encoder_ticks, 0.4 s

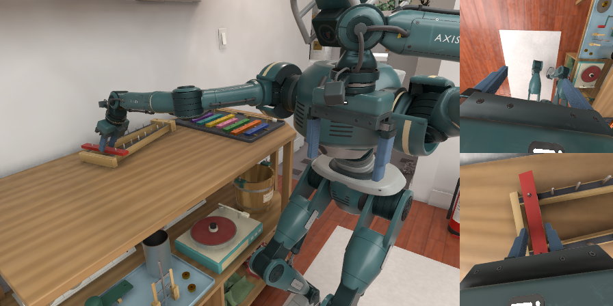R joints 92 7 96 70 97 57 -14, 492 -665 60, 25 -43 -87, -91 -41 -6, 36. L joints 135 50 -105 112 124 -98 61, 364 202 250, 0 0 -100, 0 -100 0, 110. Torso joints 263. Base. Camera 802 433 476, -58 -71 -41, -76 65 -4
3093,2131,3137,2849,3148,2694,1883,36,3584,2613,850,3325,3455,936,2742,110,263,0,0,2048

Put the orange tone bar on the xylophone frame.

3144,2091,3094,2953,3101,2748,1912,36,3584,2613,850,3325,3455,936,2742,110,263,0,0,2048
